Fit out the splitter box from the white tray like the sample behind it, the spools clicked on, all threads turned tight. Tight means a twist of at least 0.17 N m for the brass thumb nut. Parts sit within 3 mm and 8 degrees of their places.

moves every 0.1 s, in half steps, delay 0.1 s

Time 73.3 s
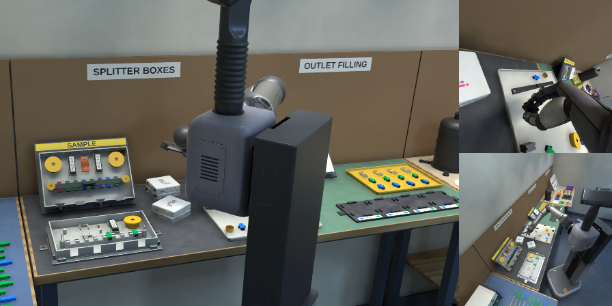C521 R483691697500600500559500581014t513527604i520553605m505553605r492534553e534608669

R425482366501456498500r500500498
R414494370500454500500
R404500377498454499500r500500498e370456506
R396500381498456499500e356468495
R394500380497456500500r500501498
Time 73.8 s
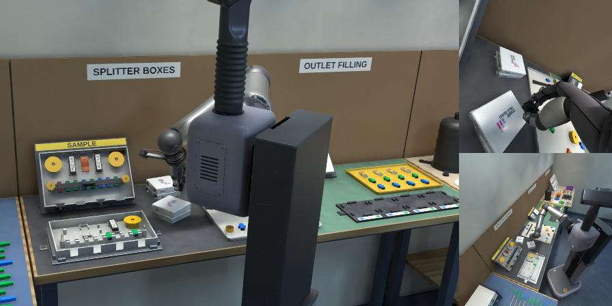C521 R465687671500600501529499596014t513527604i520553605m505553605r492534550e511599671

R401500375497458500500
R409500371499458502500
R421500365499460502500
R429500359499458502500m500494497r500501499e383508445
R441498353500458500500e389512437
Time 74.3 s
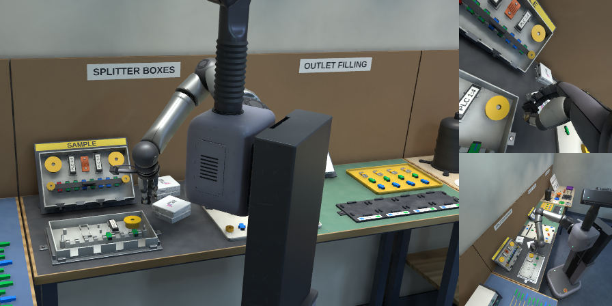C521 R445687644500600500498500600014t513527604i520553605m505553605r492535548e482597662

R453500350500456500500e395518429
R470510358500456500500
R484522372497460500500
R493536410497470500500
R496544448
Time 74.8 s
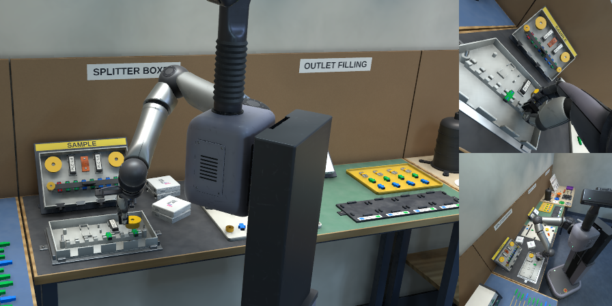C521 R437690615500600500468500595014t513526604i520553605m506552605r492536547e463602648

R497538478500492500500
R499526492
hold
R501504498
hold
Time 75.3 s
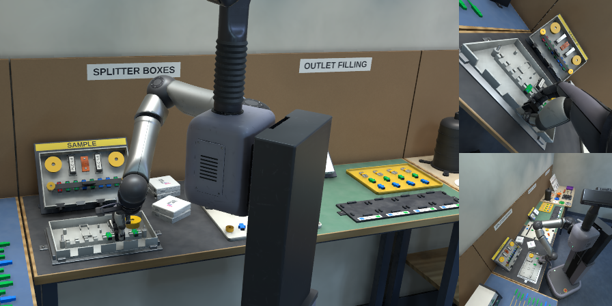C521 R436696610500600500463500593014t513526604i520553605m506552605r492536547e460606645

R500500500
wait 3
R500504497503498502500
R500508497506494505500
R500510497
R500506500
